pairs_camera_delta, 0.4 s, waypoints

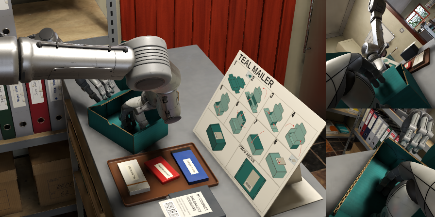R -90 73 1674, 0 83 56, -69 -40 60, 47, tips 13 19 134, 25 82 135, 6 83 135, -11 83 132. L -201 -37 1711, 55 83 14, -55 23 80, 45, tips 14 -20 134, 25 -82 136, 6 -81 136, -11 -82 131. Base. Camera 1864, 0 -83 -55

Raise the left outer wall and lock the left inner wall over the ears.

R: position x=+0 y=+8 z=+4 rotation rx=-0.1 ry=-0.1 rz=-0.2 grip=+5 thumb thumb_x=-1 thumb_y=-3 thumb_z=+1 index index_x=+0 index_y=+5 index_z=+0 middle middle_x=+0 middle_y=+0 middle_z=+1 ring ring_x=+0 ring_y=+0 ring_z=+0 | L: position x=+4 y=+8 z=+2 rotation rx=+10.5 ry=-5.9 rz=+8.8 grip=-1 thumb thumb_x=+0 thumb_y=+0 thumb_z=+0 index index_x=-1 index_y=+1 index_z=+0 middle middle_x=+0 middle_y=+0 middle_z=+0 ring ring_x=+0 ring_y=+1 ring_z=+0 | base forward=+0 left=+0 turn_left=+0.0
